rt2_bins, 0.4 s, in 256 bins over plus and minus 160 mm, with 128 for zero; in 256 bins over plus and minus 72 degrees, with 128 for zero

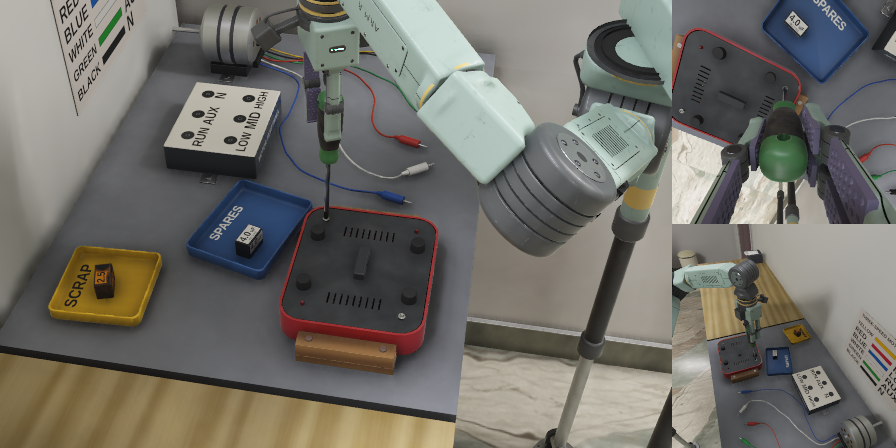R 593 -17 221, 0 0 -100, 18 -98 0, 31. Base. Camera 659 885 886, -6 -73 -68, -100 8 0

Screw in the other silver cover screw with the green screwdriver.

0 130 130 128 128 128 45 253 128 128 128
